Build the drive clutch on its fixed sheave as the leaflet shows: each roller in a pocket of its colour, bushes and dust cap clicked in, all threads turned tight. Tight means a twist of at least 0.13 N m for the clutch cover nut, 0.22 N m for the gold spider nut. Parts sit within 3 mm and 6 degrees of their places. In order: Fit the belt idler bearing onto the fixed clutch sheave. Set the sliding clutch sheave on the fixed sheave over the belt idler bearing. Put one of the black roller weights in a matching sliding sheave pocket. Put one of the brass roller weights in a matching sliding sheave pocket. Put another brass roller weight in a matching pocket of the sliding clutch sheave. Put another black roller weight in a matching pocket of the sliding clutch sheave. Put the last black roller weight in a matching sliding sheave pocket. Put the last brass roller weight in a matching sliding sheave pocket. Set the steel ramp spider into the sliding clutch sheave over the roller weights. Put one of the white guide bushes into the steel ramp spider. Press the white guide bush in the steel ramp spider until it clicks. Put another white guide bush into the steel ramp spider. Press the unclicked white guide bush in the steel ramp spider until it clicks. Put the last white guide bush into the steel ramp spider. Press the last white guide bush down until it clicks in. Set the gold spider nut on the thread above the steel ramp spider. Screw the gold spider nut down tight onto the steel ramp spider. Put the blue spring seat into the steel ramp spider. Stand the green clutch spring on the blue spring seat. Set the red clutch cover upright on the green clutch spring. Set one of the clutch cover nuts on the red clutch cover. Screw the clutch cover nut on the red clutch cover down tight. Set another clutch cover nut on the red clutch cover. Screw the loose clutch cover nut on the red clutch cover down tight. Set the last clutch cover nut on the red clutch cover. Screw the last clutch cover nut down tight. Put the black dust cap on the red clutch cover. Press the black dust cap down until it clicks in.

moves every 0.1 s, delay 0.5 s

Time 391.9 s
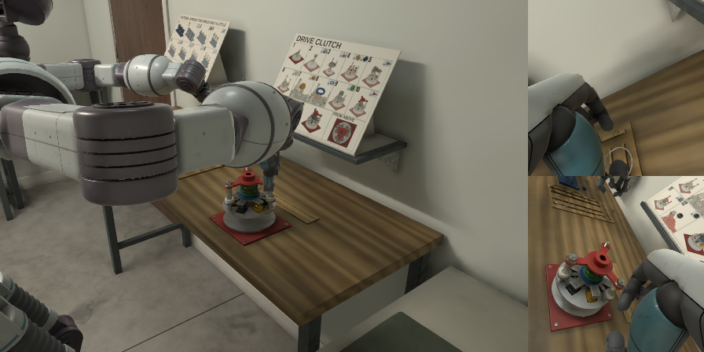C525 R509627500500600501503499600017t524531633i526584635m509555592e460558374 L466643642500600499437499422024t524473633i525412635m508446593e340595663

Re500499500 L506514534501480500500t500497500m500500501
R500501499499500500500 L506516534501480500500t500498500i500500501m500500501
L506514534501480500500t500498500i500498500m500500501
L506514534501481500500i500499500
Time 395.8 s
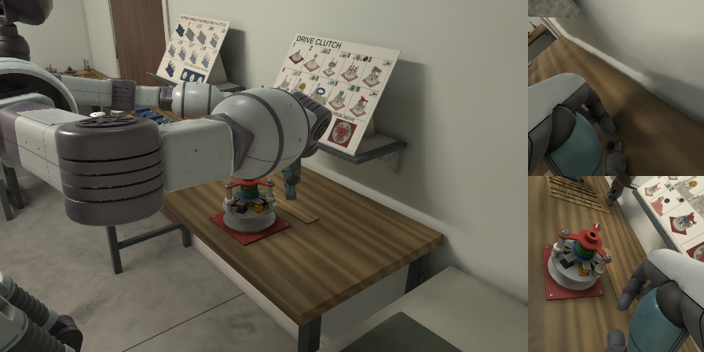C525 R518626489500600500503500600016t524533633i526584635m509555592e458557372 L476678693500600501535500407014t524467633i526417635m508446593e372609647

Li501505500
Li501505500
Li500505500
Lt500499500i500505500
Lt500498500i500504500
Lt500501500i500501500
Lt500498499i500502499m500500497
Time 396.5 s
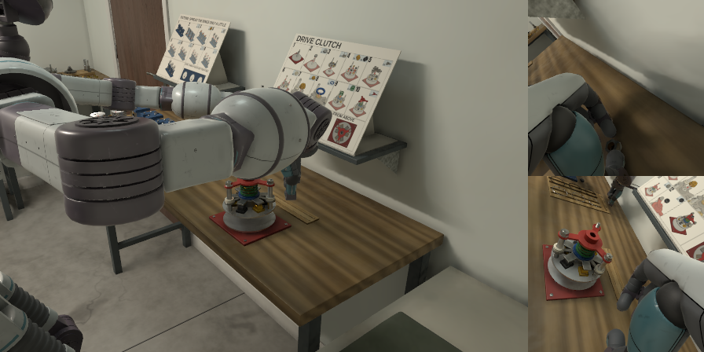C525 R518626489500600500503500600016t524533633i526584635m509555592e458557372 L475678693500600500536500407008t524462633i527422635m508446593e372609647

Lt501497498i501503498m500501496
hold
L500501500t501495499i501504499m500500496
Lm500500496
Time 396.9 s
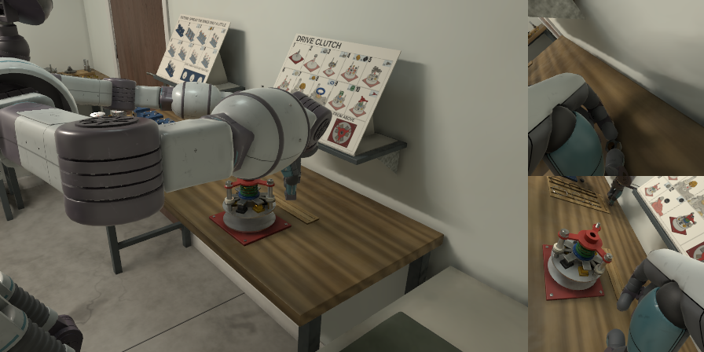C525 R518626489500600500503500600016t524533633i526584635m509555592e458557372 L476678693500600500536500407005t524462633i527427635m508446593e372609647

Lm500500496
Lt500495498m500500496
L500499500
L500497500m500500496
L500491500
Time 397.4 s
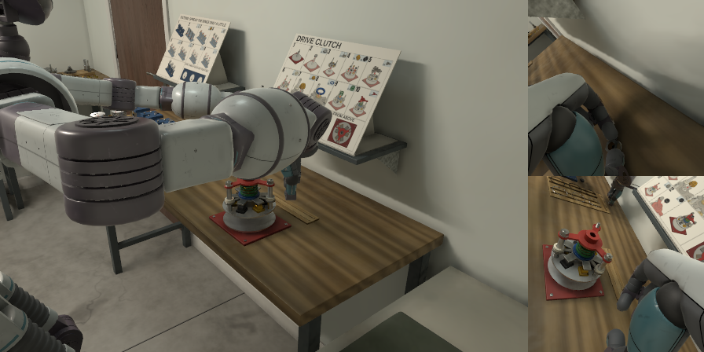C525 R518626489500600500503500600016t524533633i526584635m509555592e458557372 L476678693500600500535500407005t524462633i527427635m508446588e372609647

L500484500t501495498i500504498m501500497
L499477490500501500500m500499498
L496474476500504500500
L494472463500506500500t501496499m500498498
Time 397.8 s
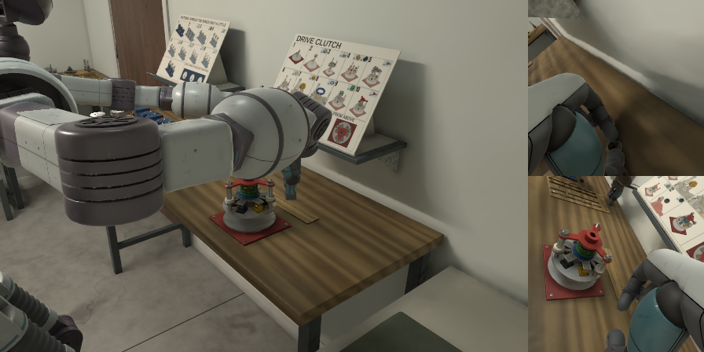C525 R518626489500600500503500600016t524533633i526584635m509555592e458557372 L475678693500600500535500407003t524461633i527428635m508446584e372608647

L493471457499507501500e485491511
L493471454499508501500e488490509
L493471453499508501500e490491507
L493470452499508501500e492492505
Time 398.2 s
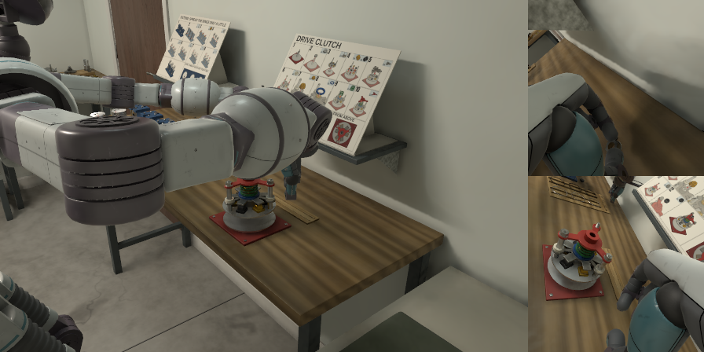C525 R518626489500600500503500600016t524533633i526584635m509555592e458557372 L475671691500600501534500406003t524460633i527428635m509445580e369606650

L493472452499507501500e496492504
L493472453499507501500e498482505
L494472453499508501500e501466507
L496473451499509501500e506453506
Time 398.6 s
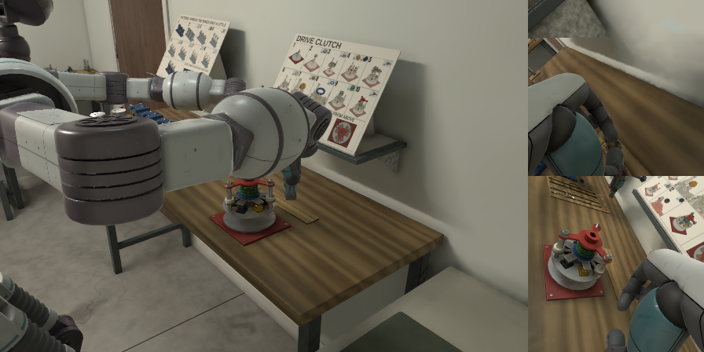C525 R518626489500600500503500600016t524533633i526584635m509555592e458557372 L472659673500600501524501403004t524460633i527428635m509444578e363603654

L498477449499508501500e511450503
L502481447499508501500e516449498
L506485446499509501500e521449493
L509488446499509501500e525448488
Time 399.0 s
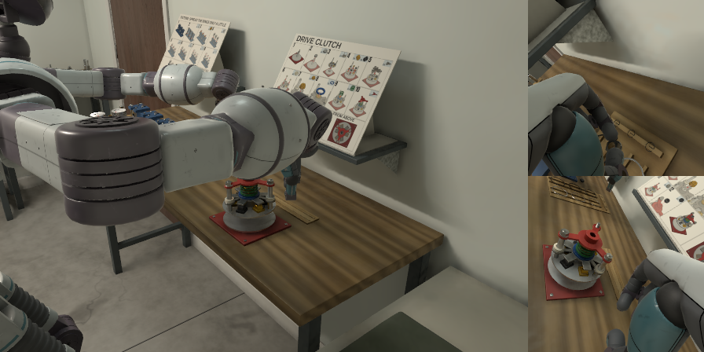C525 R518626489500600500503500600016t524533633i526584635m509555592e458557372 L470647654500600501514501401004t524460633i527428635m509444578e362595656

L511491446498509501500e528456484
L512493446499508500500e529461481
L512495446499508500500e530476480
L513495447499509500500e529488480
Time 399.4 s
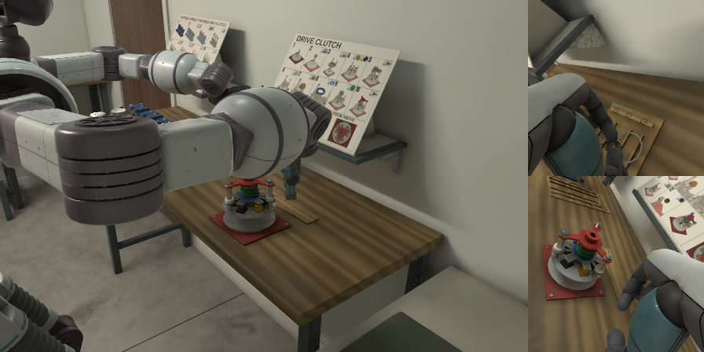C525 R518625489500600500503500600016t524533633i526584635m509555592e458557372 L470638631500600501500501400004t524460633i527428635m509444578e368575655

L513497447499509501500e529498480
L514498447499509500500e531499477
L515501446499509500500e532489473
L516501447500509500500e532483470
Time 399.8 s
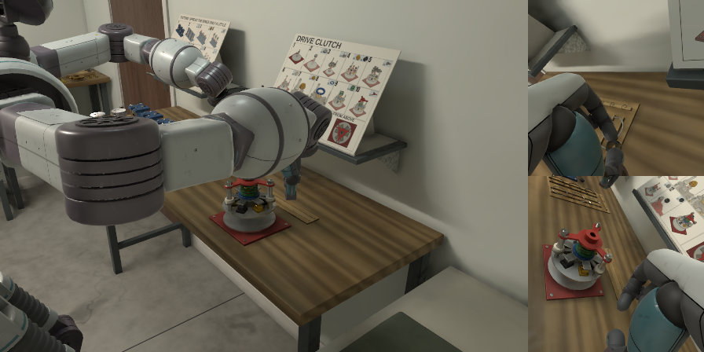C525 R518626489500600500503500600016t524533633i526584635m509555592e458557372 L474635611500600501490501401004t524460633i527428635m509444578e380560648

L516499448500508500500e532487468
L515503448499508500500e530498470
L515502450499508500500e527502472
L513501459500507500500e522501475
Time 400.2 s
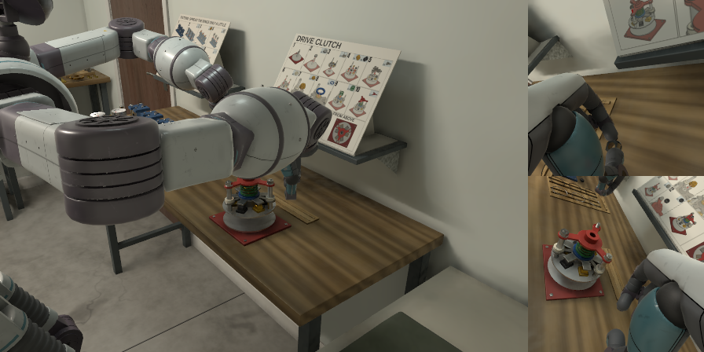C525 R518626489500600500503500600016t524533633i526584635m509555592e458557372 L480635587500600500476500403004t524460633i527428635m509444578e392558639

L510501469500505500500e517502480
L506501482500503499500e509500489
Le503501497
hold
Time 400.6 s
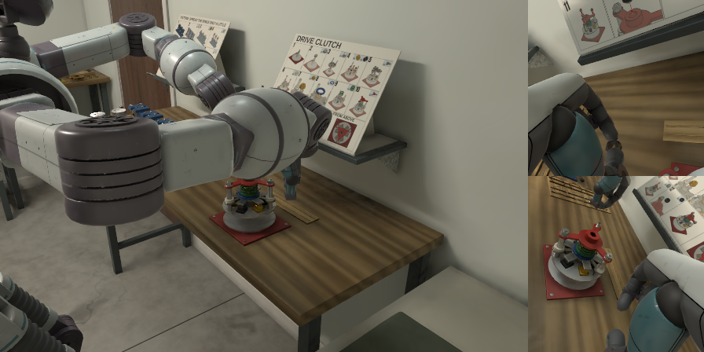C525 R518626489500600500503500600016t524533633i526584635m509555592e458557372 L486635568499600500466500406004t524460633i527428635m509444578e405555626

L499500501499500500500
hold
hold
L502502500500500498500
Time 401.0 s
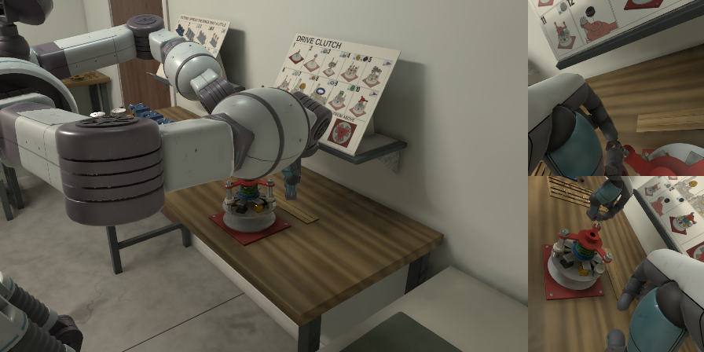C525 R518626489500600500503500600016t524533633i526584635m509555592e458557372 L489635557500600501460501408004t524460633i527428635m509444578e410555620

L503505500501500497500
L502508501501500497500
L501507501
L500504500
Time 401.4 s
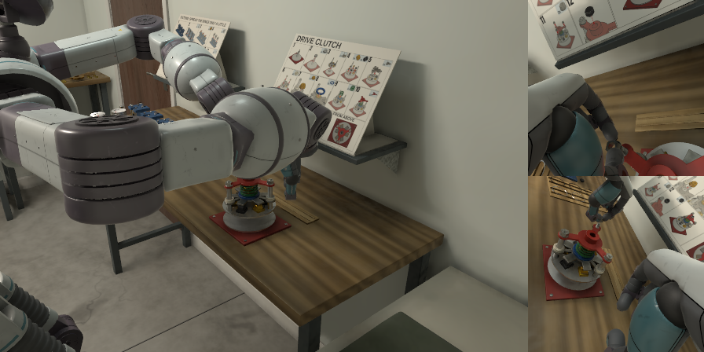C525 R518625489500600500503500600016t524533633i526584635m509555592e458557372 L489635557500600500460500408004t524460633i527428635m509444578e410555621

hold
hold
L500501500
L500502500
